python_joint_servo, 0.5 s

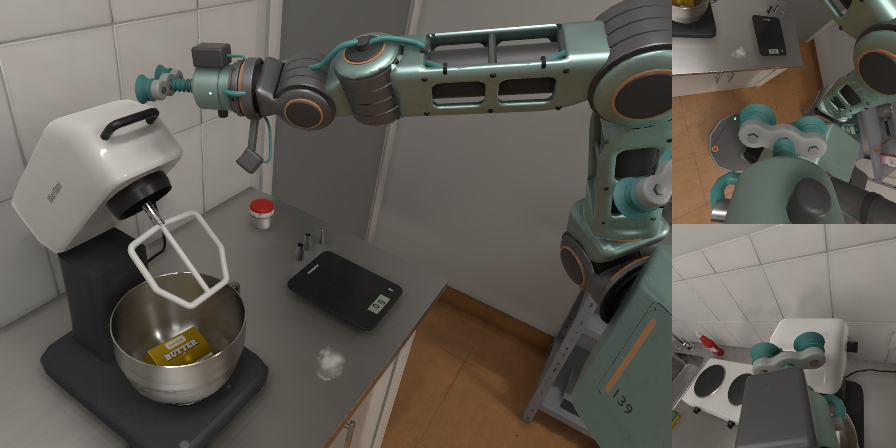R joints 155 -14 -25 95 0 15 26, 708 -373 545, 93 -35 -13, -36 -93 -7, 40. L joints 144 26 106 95 57 -57 146, 314 -28 615, -6 -68 -73, -89 -29 35, 40. Torso joints 769. Camera 645 247 785, -24 -78 -57, -97 21 12
right.servo_j([2.713, -0.251, -0.429, 1.663, 0.000, 0.266, 0.457])
right.gripper.move(0.040)
left.servo_j([2.510, 0.451, 1.844, 1.665, 0.988, -0.991, 2.540])
left.gripper.move(0.040)
torso.move(0.769)

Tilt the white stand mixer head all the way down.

right.servo_j([2.621, -0.209, -0.322, 1.644, 0.159, 0.352, 0.421])
left.servo_j([2.506, 0.454, 1.845, 1.671, 0.987, -0.989, 2.541])
torso.move(0.771)
